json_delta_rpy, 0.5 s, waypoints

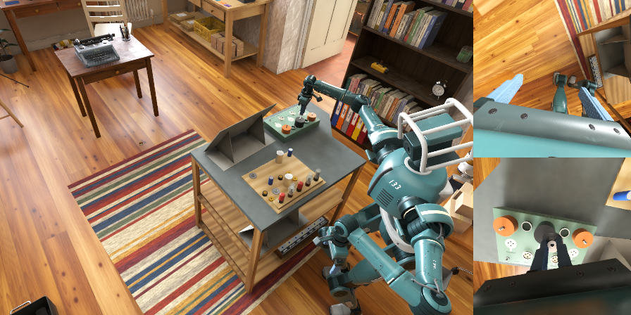R 331 -691 171, 0 1 -100, 48 88 1, 17. L 366 271 208, 0 0 -100, 0 -100 0, 110. Base. Camera 770 847 1282, -3 -71 -70, -100 -1 5

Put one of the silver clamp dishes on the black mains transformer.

{"right": {"position": {"x": -5.5, "y": -21.5, "z": -27.3}, "rotation": {"roll": -0.1, "pitch": -0.3, "yaw": -0.1}, "grip": 0.11}, "left": {"position": {"x": 0.1, "y": 0.2, "z": -0.2}, "rotation": {"roll": 0.0, "pitch": 0.1, "yaw": 0.0}}, "base": {"forward": 0.1, "left": -0.1, "turn_left": 0.0}}
